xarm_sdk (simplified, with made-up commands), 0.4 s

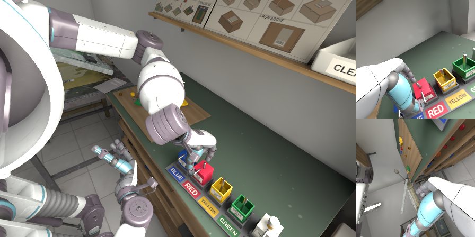R 224 25 908, -29 82 50, 51 57 -64, 119, tips 21 -14 152, 30 130 154, 6 130 155. L 468 -183 874, 1 -4 -100, -99 -11 0, 39, tips 21 -17 153, 22 -98 155, 9 -54 90. Base. Camera 171 -463 1395, 45 63 -63, 83 -56 3
right.set_servo_cartesian([224.1, 24.6, 907.5, -52.2, -35.9, -4.6])
right.set_gripper_position(850)
right.move_thumb(21.3, -13.6, 151.9)
right.move_index(29.9, 129.6, 153.6)
right.move_middle(5.8, 130.3, 154.5)
left.set_servo_cartesian([468.5, -183.4, 873.6, -179.8, -2.6, -83.8])
left.set_gripper_position(278)
left.move_thumb(21.3, -16.8, 153.1)
left.move_index(21.5, -98.5, 154.8)
left.move_middle(9.0, -53.7, 90.3)
base.move(0.0, 0.0, 0.0)

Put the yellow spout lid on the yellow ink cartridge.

right.move_thumb(21.2, -13.5, 151.9)
right.move_index(30.0, 129.5, 153.6)
right.move_middle(5.7, 130.2, 154.5)
left.set_servo_cartesian([468.5, -183.2, 900.5, -179.8, -2.6, -83.8])
left.set_gripper_position(277)
left.move_thumb(21.3, -16.9, 153.1)
left.move_index(21.6, -98.2, 154.8)
left.move_middle(8.0, -54.7, 92.3)
base.move(0.1, -0.1, 0.0)
